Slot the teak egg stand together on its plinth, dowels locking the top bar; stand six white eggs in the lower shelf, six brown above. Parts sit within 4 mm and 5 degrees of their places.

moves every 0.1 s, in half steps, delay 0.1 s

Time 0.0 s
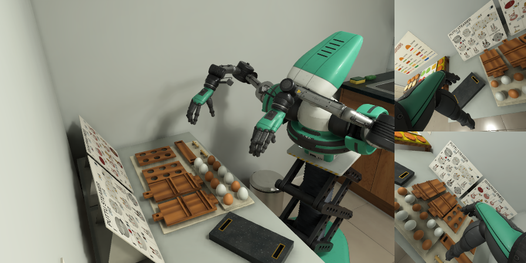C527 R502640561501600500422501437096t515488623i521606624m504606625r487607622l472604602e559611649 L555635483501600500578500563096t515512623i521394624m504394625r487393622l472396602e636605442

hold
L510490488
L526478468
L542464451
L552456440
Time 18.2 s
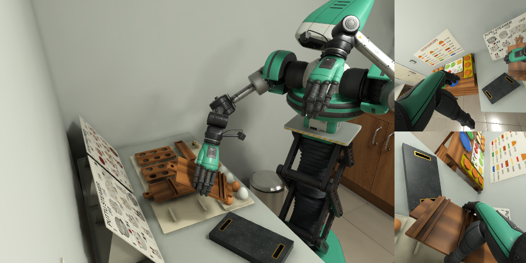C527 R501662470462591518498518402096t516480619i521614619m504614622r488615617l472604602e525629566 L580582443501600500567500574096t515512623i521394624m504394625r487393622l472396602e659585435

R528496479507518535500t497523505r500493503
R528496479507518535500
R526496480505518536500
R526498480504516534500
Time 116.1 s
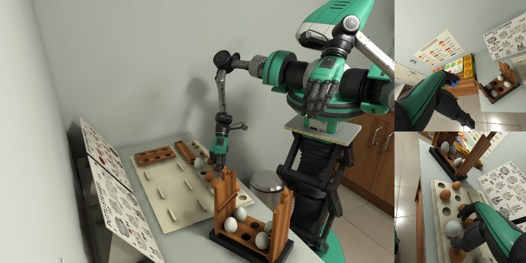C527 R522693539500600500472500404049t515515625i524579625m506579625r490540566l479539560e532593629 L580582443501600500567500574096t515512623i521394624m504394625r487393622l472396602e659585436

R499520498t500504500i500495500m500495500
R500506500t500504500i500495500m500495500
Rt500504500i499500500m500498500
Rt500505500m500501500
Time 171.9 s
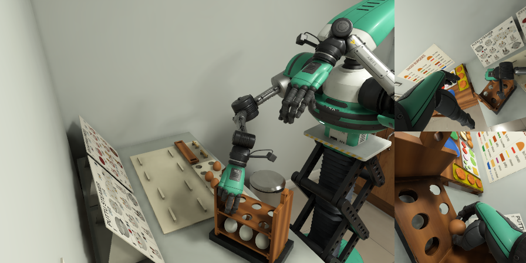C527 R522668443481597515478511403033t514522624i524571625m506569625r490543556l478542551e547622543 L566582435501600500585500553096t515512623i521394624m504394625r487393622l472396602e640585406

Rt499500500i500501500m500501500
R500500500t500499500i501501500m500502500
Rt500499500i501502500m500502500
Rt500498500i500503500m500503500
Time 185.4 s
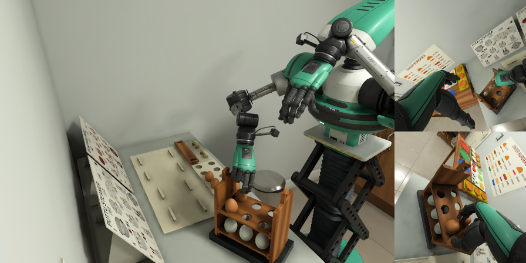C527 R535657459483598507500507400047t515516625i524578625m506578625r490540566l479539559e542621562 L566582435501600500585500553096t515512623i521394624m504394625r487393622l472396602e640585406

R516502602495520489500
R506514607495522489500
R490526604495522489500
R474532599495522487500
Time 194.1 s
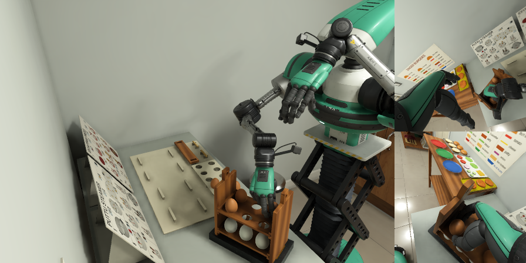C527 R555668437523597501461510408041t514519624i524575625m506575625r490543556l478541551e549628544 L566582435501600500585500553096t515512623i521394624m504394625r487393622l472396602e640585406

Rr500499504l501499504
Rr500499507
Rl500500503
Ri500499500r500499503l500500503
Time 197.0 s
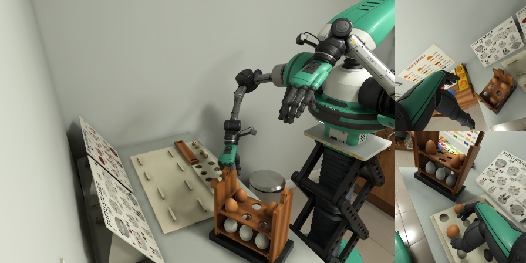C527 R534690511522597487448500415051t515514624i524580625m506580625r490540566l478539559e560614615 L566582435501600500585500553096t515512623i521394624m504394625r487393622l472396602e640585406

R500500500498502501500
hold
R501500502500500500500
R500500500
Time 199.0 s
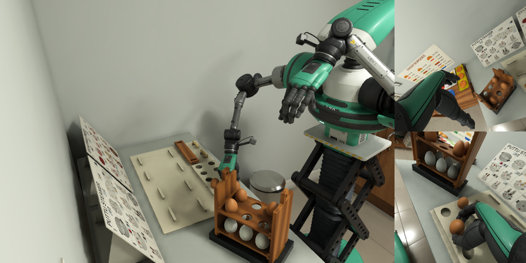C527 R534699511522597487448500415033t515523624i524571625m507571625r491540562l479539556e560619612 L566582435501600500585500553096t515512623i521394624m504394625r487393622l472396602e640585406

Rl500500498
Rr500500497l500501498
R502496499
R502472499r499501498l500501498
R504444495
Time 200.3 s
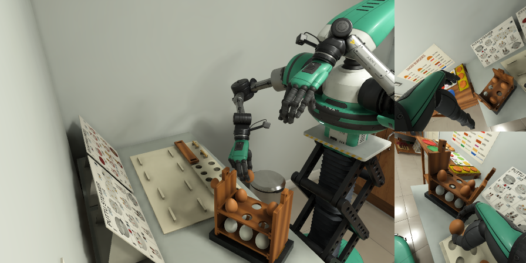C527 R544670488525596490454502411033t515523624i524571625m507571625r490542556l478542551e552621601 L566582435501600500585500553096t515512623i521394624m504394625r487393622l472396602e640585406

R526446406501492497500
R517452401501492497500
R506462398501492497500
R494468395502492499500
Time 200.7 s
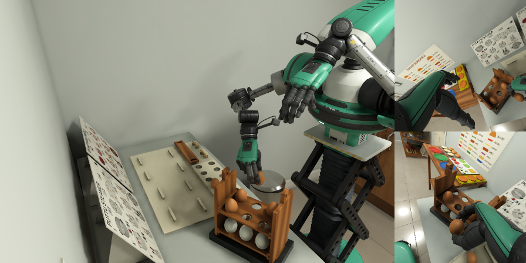C527 R549659467528596493460505409033t515523624i524571625m507571625r490542556l478542551e546626581 L566582435501600499585500553096t515512623i521394624m504394625r487393622l472396602e640585406

R485476393502492499500
R483482392501494497500
R483492392499494498500
R485502393500494500500
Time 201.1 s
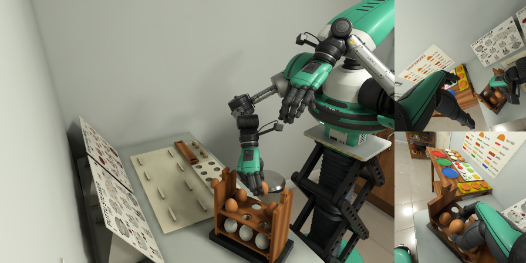C527 R547655445530595496465507407033t515523624i524571625m507571625r490542556l478542551e545625556 L566582435501600499585500553096t515512623i521394624m504394625r487393622l472396602e640585406

R490520402500494500500
R494536418500496500500
R497548450498498501500e523498452
R499548476
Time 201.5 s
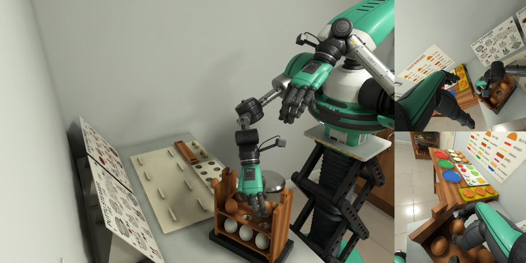C527 R546660426531595499470509405033t515523624i524571625m507571625r490542556l478542551e550622534 L566582435501600500585500553096t515512623i521394624m504394625r487393622l472396602e640585406

R497532495498500501500
R498514501
hold
hold
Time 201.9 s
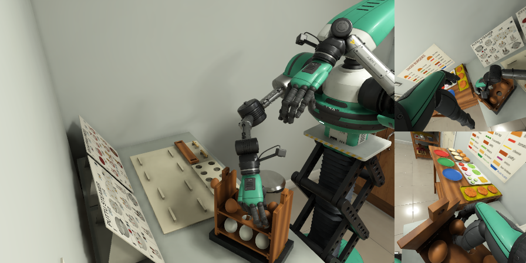C527 R545665424531595499470508405033t515523624i524571625m507571625r490542556l478542551e552623531 L566582435501600500585500553096t515512623i521394624m504394625r487393622l472396602e640585406

R498504501
R495510503
R496510505
R499508503
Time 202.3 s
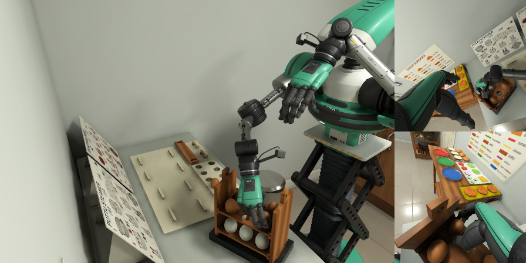C527 R545667425531595499470508405033t515523624i524571625m507571625r490542556l478542551e552623532 L566582435501600500585500553096t515512623i521394624m504394625r487393622l472396602e640585406

R502506499500492500500
R501504497500488500500
R500502500498504501500
R499502503498522501500
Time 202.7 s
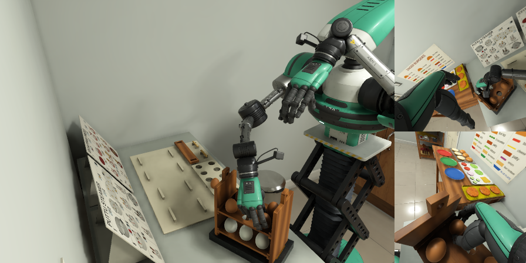C527 R545668425531595500474508404033t515523624i524571625m507571625r490542556l478542551e553623531 L566582435501600500585500553096t515512623i521394624m504394625r487393622l472396602e640585406

R499502503500514500500
R500502500500496500500
R500502500500492500500
R500502500500496500500t500512498i499494499m499494498
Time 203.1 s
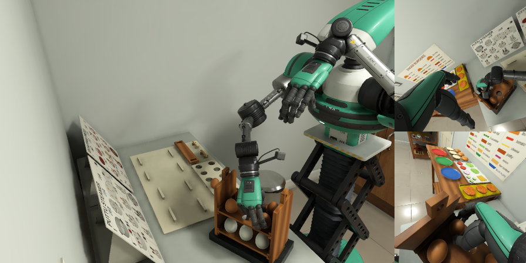C527 R545668425530595497469507405033t516523624i524571625m507571625r490542556l478542551e553624532 L566582435500600500585500553096t515512623i521394624m504394625r487393622l472396602e640585406

Rt500504500i500498500m500498500
Rt499500500i500501500m500501500
Rt500499500i500501500m500502500
Rt500499500i500502500m500502500
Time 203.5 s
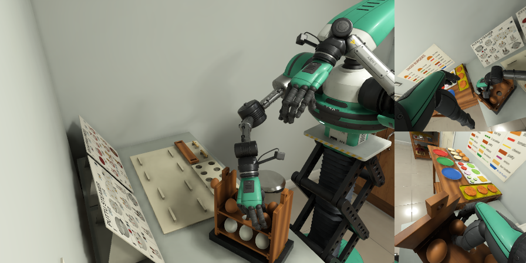C527 R545668425530595497470507405036t515521624i524572625m506572625r490542556l478542551e553624532 L566582435501600500585500553096t515512623i521394624m504394625r487393622l472396602e640585406

Rt500498500i500502500m500503500
Rt500496500i500504500m500504500
hold
Rr500498502l500499501
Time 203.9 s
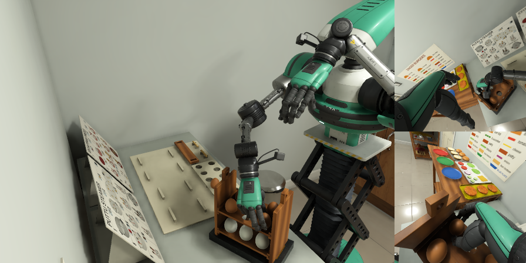C527 R545669425530595498470507405043t515518624i524576625m506576625r490542556l478542551e553624532 L566582435501600500585500553096t515512623i521394624m504394625r487393622l472396602e640585406

Rm500501500r500498506l501498505
Rl500499503
Rl500499502
Rr500500502l501498503
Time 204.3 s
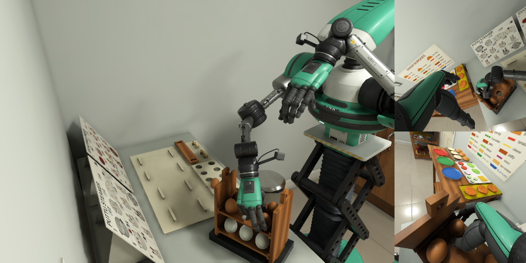C527 R545669425530595498470507405045t515517624i524577625m506577625r490540562l478540555e553624532 L566582435501600500585500553096t515512623i521394624m504394625r487393622l472396602e640585406

Rr500500502
Rr500500502
R500494500r500500502l500500501
R501472502r500500502l500500501
R498446505r500500502
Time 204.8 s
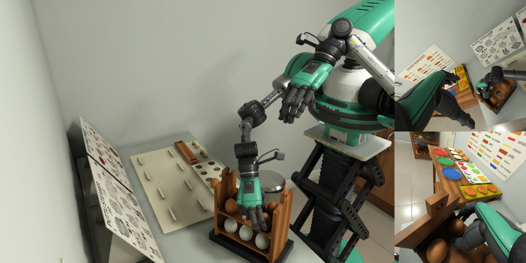C527 R545668425531595498470507405045t515517624i524577625m506577625r490540565l479538558e552624532 L566582435501600500585500553096t515512623i521394624m504394625r487393622l472396602e640585406

R497436524502500504500l500501501
R496442549503500505500t500497500i500503500m500503500
R499456577501502506500e465494576
R502472600501502506500
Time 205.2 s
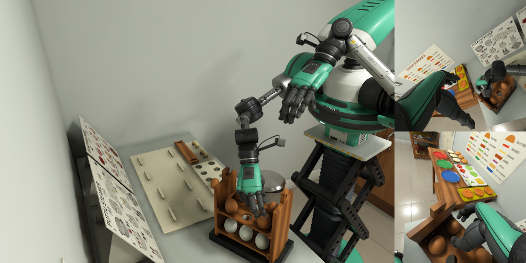C527 R544657430528596498469507405047t515516624i524578625m506578625r490540566l479539559e549621537 L566582435500600500585500553096t515512623i521394624m504394625r487393622l472396602e640585406

R504488613502502508500
R505498614504502507500
R507504614504500507500
R504510613504500507500
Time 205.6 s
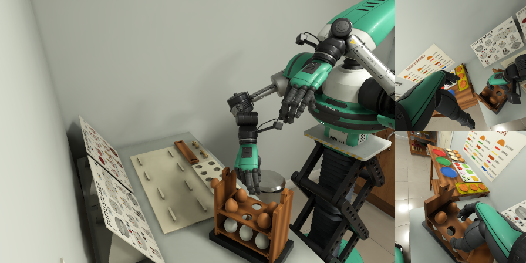C527 R544653454522598498467505406051t515514624i524580625m506580625r490540566l479539559e543623564 L566582435501600500585500553096t515512623i521394624m504394625r487393622l472396602e640585406

R499518611502502508500
R491526610502502508500e515486612
R479534603504502507500
R464542597504502507500
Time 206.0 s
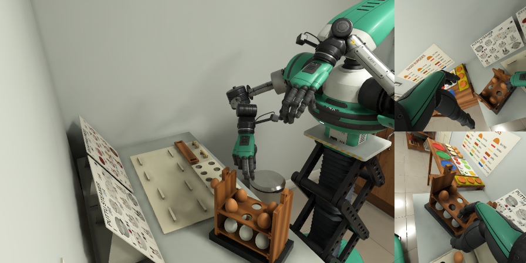C527 R543656474516599498465504406051t515514624i524580625m506580625r490540566l479539559e545622582 L566582435500600500585500553096t515512623i521394624m504394625r487393622l472396602e640585406

R452544590502502508500
R445546585502500508500
R437546579502500508500
R434548577502502508500
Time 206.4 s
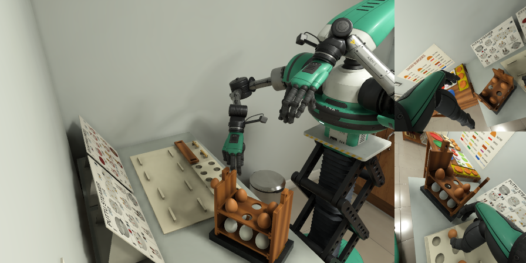C527 R532666496509600499464503407051t515514624i524580625m506580625r490540566l479539559e552616604 L566582435500600500585500553096t515512623i521394624m504394625r487393622l472396602e640585406

R436550576502502508500
R438554572502502508500
R443562565502502508500
R452568556501502506500
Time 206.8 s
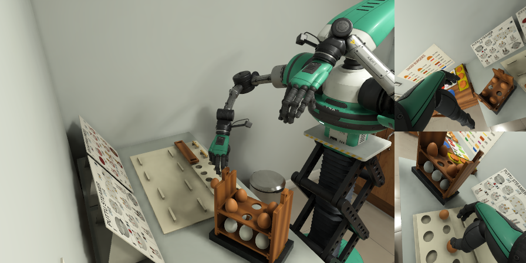C527 R520676509504600500463502407051t515514624i524580625m506580625r490540566l479539559e555613610 L566582435500600500585500553096t515512623i521394624m504394625r487393622l472396602e640585406

R467564537500502504500
R484552517500502504500
R496532505
hold
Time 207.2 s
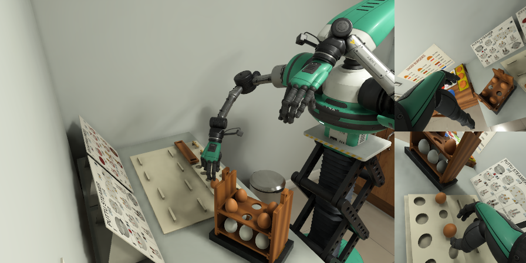C527 R512689518501600500462501408051t515514624i524580625m506580625r490540566l479539559e557615612 L566582435501600500585500553096t515512623i521394624m504394625r487393622l472396602e640585406

hold
hold
R500518500t500506500i500495500m500495500
R502536499
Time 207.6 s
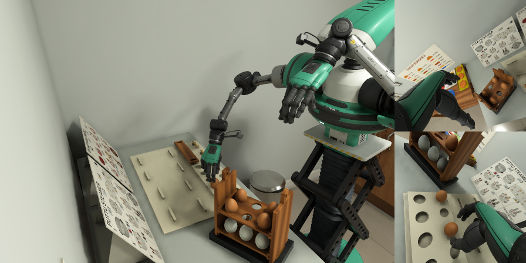C527 R512691518500600500461500408051t515514624i524580625m506580625r490540566l479539559e557615611 L566582435501600500585500553096t515512623i521394624m504394625r487393622l472396602e640585406

R502544499i500495500m500495500e496512488
R500534500t500504500i499495500m500495500
R500520500t500504500i500495500m500495500
Rt500504500i500495500m500495500
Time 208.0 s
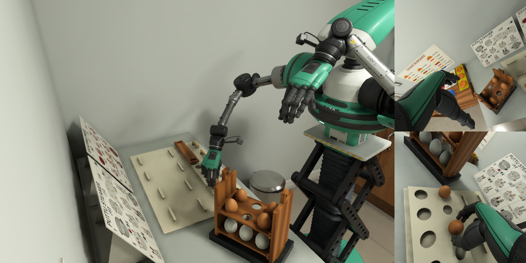C527 R512698518500600500461500408039t515520624i524573625m506574625r490540566l479539559e557618609 L566582435500600500585500553096t515512623i521394624m504394625r487393622l472396602e640585406

Rt500504500i500501500m500501500
Rt500504499i499498499m500499499
Rt500510498i499494499m500495499r500500497l500500498
R500500500t501515496i499490498m500491498l501500497
Rt501515496i499490498r500500497
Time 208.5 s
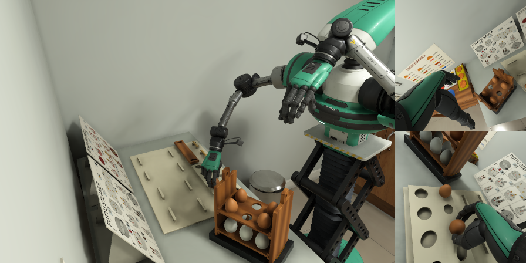C527 R512699518500600500461500408034t515524624i524573625m506572625r490540565l479539559e557618609 L566582435501600500585500553096t515512623i521394624m504394625r487393622l472396602e640585406

Rt501516496i499490498m500491497r500500497l501501497
Rr500500497
Rr500500497l500500498
Rr500500497l500500498
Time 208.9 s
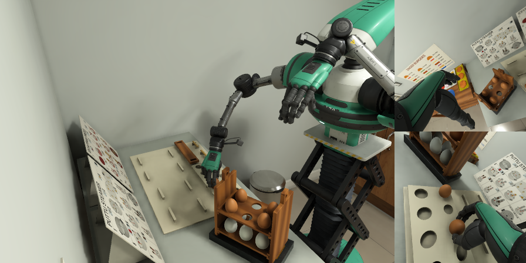C527 R512699518500600500461500408032t515524624i524571625m506571625r490540561l479540555e557618609 L566582435501600500585500553096t515512623i521394624m504394625r487393622l472396602e640585406

hold
R501496502r500501497l500501498
R502472499
R506442495
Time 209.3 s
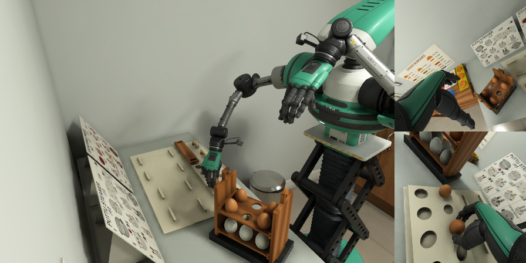C527 R513699518500600500461501408032t515524624i524571625m506571625r490541558l479540552e557617610 L566582435501600500585500553096t515512623i521394624m504394625r487393622l472396602e640585406

R519422479500496500500t502516496r499501499l500501499
R534416460501494497500
R547420442503492496500
R555428431503492496500r500502499
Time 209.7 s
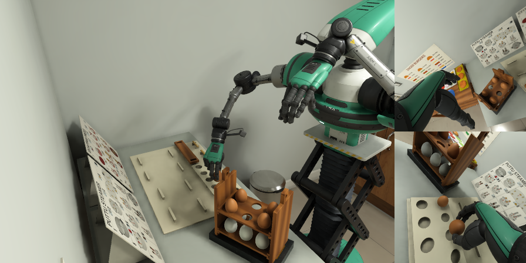C527 R516685514501600501463501407032t515524624i524571625m506571625r490542556l478541551e556614611 L566582435501600500585500553096t515512623i521394624m504394625r487393622l472396602e640585406

R559434427501490497500
R560438424501490497500
R559440422501490497500
R558444421503490496500
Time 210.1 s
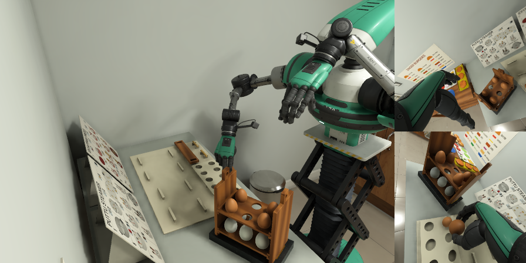C527 R528671499502600502470503405032t515524624i524571625m506570625r490543556l478542551e552617604 L566582435501600500585500553096t515512623i521394624m504394625r487393622l472396602e640585406

R555448418503490496500e467514423
R549452412500490496500
R537460402500492496500
R528472396501492497500
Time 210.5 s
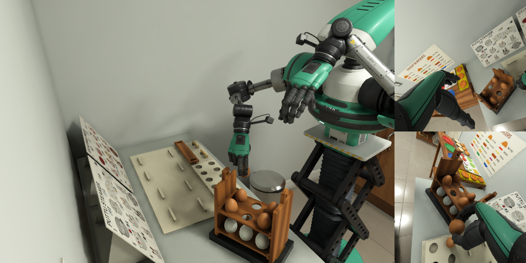C527 R540660481505600503477504403032t515524624i524571625m506570625r490543556l478542551e546620588 L566582435501600499585500553096t515512623i521394624m504394625r487393622l472396602e640585406

R516484391501492497500
R507498391501492497500
R502514398501492497500
R499530415499492498500
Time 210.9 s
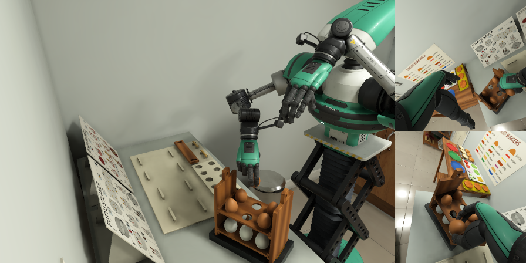C527 R544657456507600506483507402032t516524624i524571625m506570625r490543556l478542551e543623558 L566582435501600499585500553096t515512623i521394624m504394625r487393622l472396602e640585406

R498542447
R497546477498498501500
R497532495
R500512500
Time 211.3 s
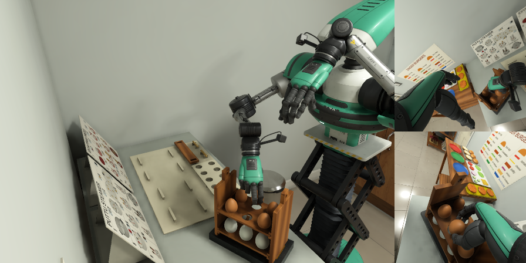C527 R544664446508599506487507401032t516524624i524571625m506570625r490543556l478542551e545625551 L566582435501600500585500553096t515512623i521394624m504394625r487393622l472396602e640585406

hold
hold
R498504501
R496508502
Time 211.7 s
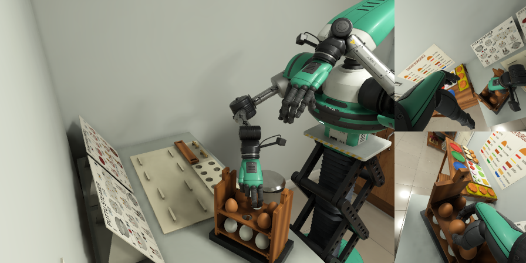C527 R544666446508600506487507401032t516524624i524571625m506570625r490543556l478542551e546626551 L566582435501600500585500553096t515512623i521394624m504394625r487393622l472396602e640585406

R496510502
R500508500
R502506499500492500500
R500504500500488500500
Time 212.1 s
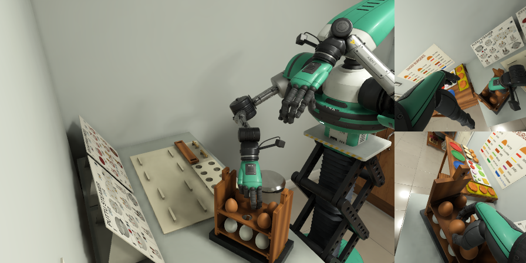C527 R543668446508600506487507401032t516524624i524571625m506570625r490543556l478542551e546626551 L566582435501600500585500553096t515512623i521394624m504394625r487393622l472396602e640585406

R500504500500504500500e497496504
R498504501500522500500
R498504501500514500500
R500506500500496500500
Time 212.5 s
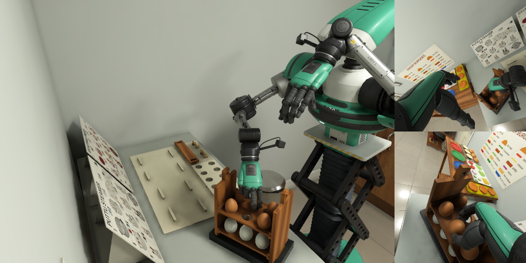C527 R543668446508600505483506402032t515523624i524571625m507570624r490543556l478542551e546626552 L566582435500600500585500553096t515512623i521394624m504394625r487393622l472396602e640585406

R500504500500492500500
Rt502513497i499494499m499495499
Rt500504500i500498500m500498500
Rt499500500i500501500m500501500
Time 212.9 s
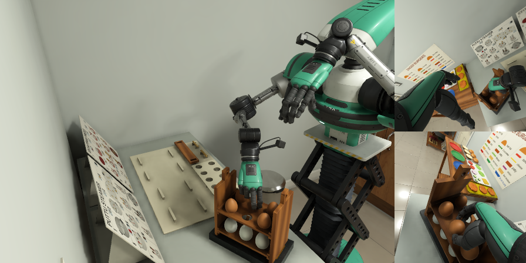C527 R543668446508600505486506401033t515523624i524571625m506570625r490543556l478542551e546626552 L566582435501600500585500553096t515512623i521394624m504394625r487393622l472396602e640585406

Rt500499500i500501500
Rt500499500i500502500m500502500
Rt500498500i500502500m500503500
Rt500495500i500505500m500505500r500499501l500499501
Rr500499502
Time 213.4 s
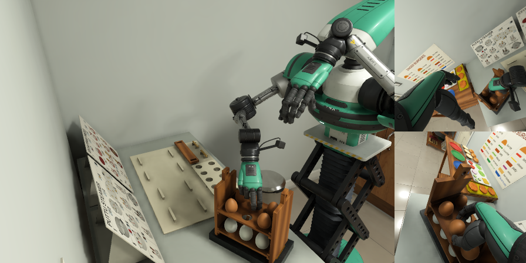C527 R543668446508600505486506401039t515520624i524574625m506573625r490543556l478542551e546626552 L566582435501600500585500553096t515512623i521394624m504394625r487393622l472396602e640585406

R500500500r500498506l501498505
Rt500499500r500499504l501499504
Rm500501501r500499506l501498504
Rr500499505l501499503
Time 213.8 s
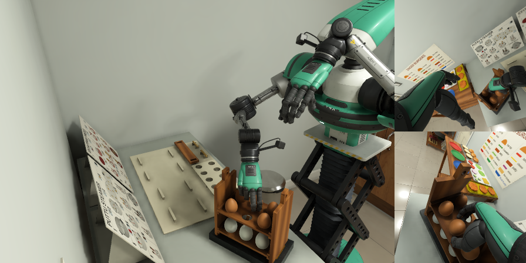C527 R543668446508600505486506401046t515516624i524577625m506577625r490541561l479539555e546626552 L566582435501600500585500553096t515512623i521394624m504394625r487393622l472396602e640585406

Rr500499503
Ri499500500r500500502
Rl500500501
R500494500
R501472502
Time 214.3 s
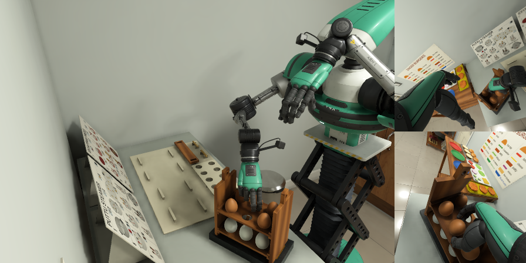C527 R543668446508600505486506401047t515516624i524577625m506578626r490540565l479538558e546626552 L566582435501600500585500553096t515512623i521394624m504394625r487393622l472396602e640585406

R501446506t500498500i500502500m500502500l500501501
R502434526501504502500
R503440550499508503500
R503464580499510503500
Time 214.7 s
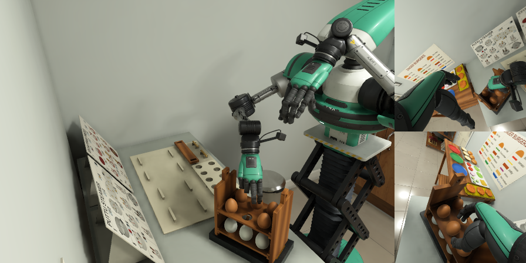C527 R543659448507600505485506401049t515515624i523579625m506579626r490540566l479539559e544623553 L566582435501600500585500553096t515512623i521394624m504394625r487393622l472396602e640585406

R501488603499510503500
R498514614499510503500e504496617
R492532612499512503500
R481550599499512503500
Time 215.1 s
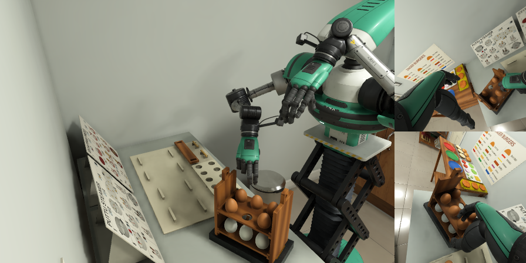C527 R543656467505600503478504403050t515514624i523579625m506579626r490540566l479539560e543622573 L566582435501600500585500553096t515512623i521394624m504394625r487393622l472396602e640585406

R470564585499512503500
R452576565499512503500
R439582547499512503500
R435588531499510503500
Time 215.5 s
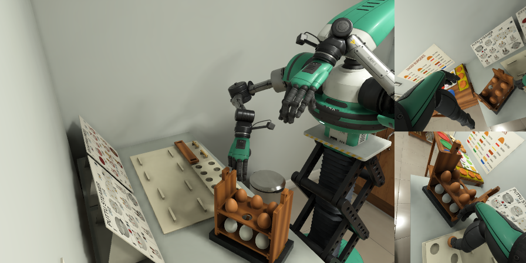C527 R537668485503600501469502405050t515514624i523579625m506579626r490540566l479539560e548622593 L566582435500600500585500553096t515512623i521394624m504394625r487393622l472396602e640585406

R440590519499510503500
R460580509499508503500
R479562504
R494534501499502503500
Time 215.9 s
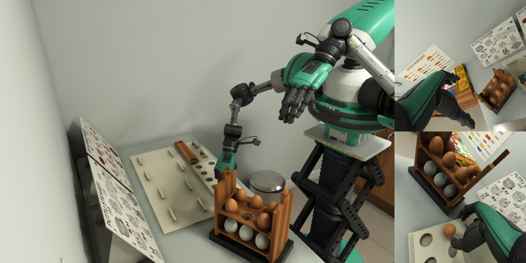C527 R525688490501600501462501407050t515514624i523579625m506579626r490540566l479539560e551627594 L566582435501600500585500553096t515512623i521394624m504394625r487393622l472396602e640585406

R500512500
hold
hold
R500516500t500503500i500497500m500497500
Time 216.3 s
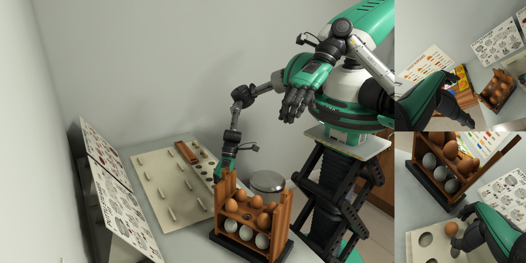C527 R524691490500600500462500408050t515514624i523579625m506579626r490540566l479539560e552627594 L566582435500600500585500553096t515512623i521394624m504394625r487393622l472396602e640585406

R500534500t500506500i500495500m500494500
R502540499e503510492
R501532497t500505500i500495500m500494500e501508493
R499518498t500504500i500495500m500494500e500504496
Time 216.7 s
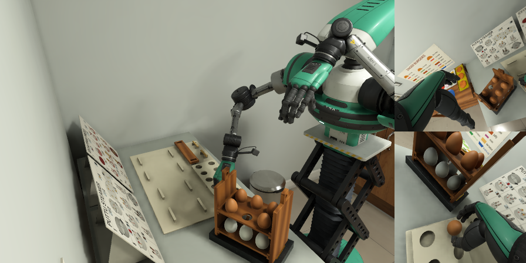C527 R524697490500600500462501408041t515519624i523575625m506574626r490540566l479539560e552629593 L566582435501600500585500553096t515512623i521394624m504394625r487393622l472396602e640585406

Rt500504500i500495500m500494500
Rt500504500i500501500m500500499
Rt500503500i500498500m500498499
Rt501509498i500495499m500494498r500500498l500500498
Rt502514496i499491498m500490497r500500497
